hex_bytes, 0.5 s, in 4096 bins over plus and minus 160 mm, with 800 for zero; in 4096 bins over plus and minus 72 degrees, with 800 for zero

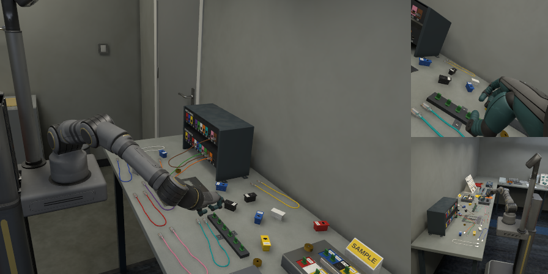R 46 587 869, 12 91 39, 89 -27 36, 12, tips 14 22 90, 14 57 92, 5 36 63. Base. Camera 706, 2 36 93, 100 -5 0

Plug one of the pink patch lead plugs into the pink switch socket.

A7360E7A995B9E684BDA3800800800800800800800800800800800800
